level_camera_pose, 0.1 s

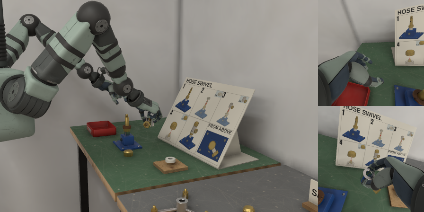R -34 308 1266, -4 85 53, 100 0 8, 26, tips 13 20 104, 20 58 105, 6 59 106, -9 36 47. L -166 276 1471, 52 81 -29, -49 0 -87, 35, tips 13 -7 105, 13 -71 105, 5 -37 63, -9 -34 55. Base. Camera 442, 0 20 98, 100 -1 0
R492577566496585553600500508026t500500500i500500500m500500500r500500500 L459569618552581471451500413035t500500500i500500500m500500500r500500500 B500500500

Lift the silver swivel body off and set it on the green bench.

R495589564497585553600500506011t501520495i499492498m500489496r500500501 L459571608548581466442500418034m501500499
